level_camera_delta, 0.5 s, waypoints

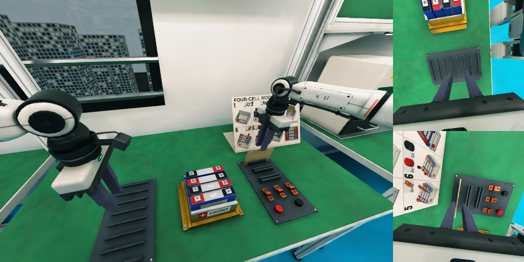R 288 389 437, -1 100 0, 24 0 -97, 21. L -224 355 185, 0 100 0, 23 0 -97, 38. Base. Camera 521, 0 58 82, 100 0 0

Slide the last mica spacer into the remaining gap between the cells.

R512501509502501501500 L500500500500499500500 B500500500
